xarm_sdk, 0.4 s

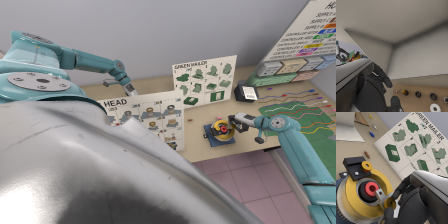R 519 -79 99, 0 -1 -100, 38 92 -1, 10, tips 17 30 106, 17 66 107, 6 44 74. L 282 460 106, 0 0 -100, 4 100 0, 11, tips 17 -28 107, 18 -66 107, 6 -44 74. Base. Head 39 58. Camera 86 43 674, 41 33 -85, 63 -78 0
right.set_servo_cartesian([519.1, -78.6, 99.0, -179.6, 0.1, 157.5])
right.set_gripper_position(87)
right.move_thumb(17.1, 29.9, 106.1)
right.move_index(17.4, 65.8, 107.3)
right.move_middle(6.4, 43.6, 73.8)
left.set_servo_cartesian([281.7, 460.1, 106.1, -179.8, 0.0, 177.6])
left.set_gripper_position(101)
left.move_thumb(17.0, -28.3, 106.6)
left.move_index(17.6, -65.8, 107.5)
left.move_middle(6.4, -43.7, 74.4)
base.move(0.0, 0.0, 0.0)
head.move(39.0, 58.3)

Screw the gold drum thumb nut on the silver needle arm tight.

right.set_servo_cartesian([518.0, -78.9, 99.1, -179.9, 0.3, 113.6])
right.set_gripper_position(0)
right.move_thumb(18.0, 36.3, 103.4)
right.move_index(18.5, 58.2, 105.1)
right.move_middle(6.4, 43.6, 68.6)
left.set_servo_cartesian([281.7, 460.2, 106.0, -179.8, 0.0, 177.6])
left.set_gripper_position(103)
left.move_thumb(17.1, -28.2, 106.6)
left.move_index(17.5, -66.2, 107.6)
left.move_middle(5.5, -43.8, 74.1)
base.move(0.0, 0.1, 0.0)
